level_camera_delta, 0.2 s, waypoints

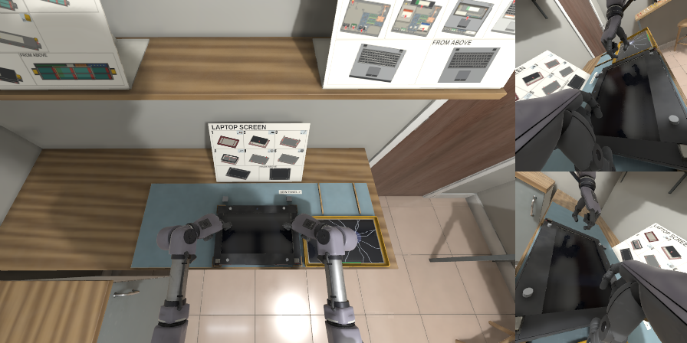R 155 847 133, -9 100 1, -82 -8 57, 31, tips 15 15 110, 24 78 111, 5 43 74, -11 40 66, -27 37 60. L -159 847 133, 9 100 0, -82 8 -57, 31, tips 15 -14 110, 24 -78 110, 5 -43 74, -11 -40 66, -27 -38 59. Base. Head 0 64. Camera 917, 0 90 43, 100 0 0

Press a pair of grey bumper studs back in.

R489503472500489498493t500505499i499495499m500500500r500500500l500500500 L511503472501511501493t500495498i500505499m500500500r500500500l500500500 B500500500
